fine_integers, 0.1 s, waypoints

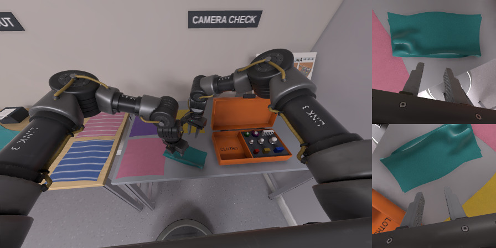R 568 -84 122, -14 11 -98, 62 78 0, 36. L 463 2 121, 14 -11 -98, -62 -78 0, 36. Base. Head -5 46. Camera 131 -8 662, 69 -6 -72, -9 -100 0
56817,-8354,12152,-9837,-28056,-875,3618,46281,151,12100,28963,-10123,2564,3601,0,0,0,-868,8042

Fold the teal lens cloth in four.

57120,-7672,12130,-8438,-28369,-844,3618,46018,-438,12079,29424,-8727,2900,3601,-1,0,2,-871,8042
